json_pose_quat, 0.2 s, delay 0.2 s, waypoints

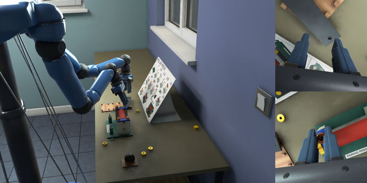R 495 33 145, 29 -19 -94, -56 -83 0, 16. L 616 270 102, 1 0 -100, -17 98 0, 43. Base. Camera -76 -1279 868, 41 81 -42, 89 -46 -3
{"right": {"position": [0.495, 0.033, 0.145], "rotation": [0.048, 0.942, -0.287, 0.166], "gripper": 0.016}, "left": {"position": [0.616, 0.270, 0.102], "rotation": [0.003, -0.088, 0.996, -0.001], "gripper": 0.043}, "base": [0.000, 0.000, 0.000]}

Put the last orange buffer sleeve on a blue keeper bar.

{"right": {"position": [0.495, 0.033, 0.135], "gripper": 0.010}, "left": {"position": [0.617, 0.269, 0.102], "rotation": [0.003, -0.085, 0.996, -0.002]}}
